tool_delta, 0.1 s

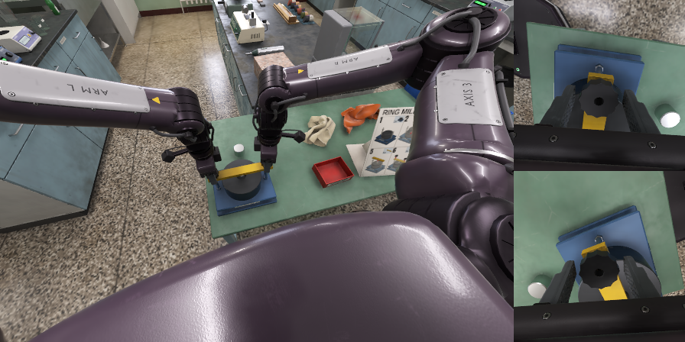R 37 508 343, 0 100 0, -5 0 -100, 58. L -153 508 296, 0 100 0, -30 0 96, 58. Base. Head -20 59. Camera 695, 0 86 51, 100 0 0

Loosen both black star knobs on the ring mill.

R500500499500500555500 L500499500500500554500 B500500500
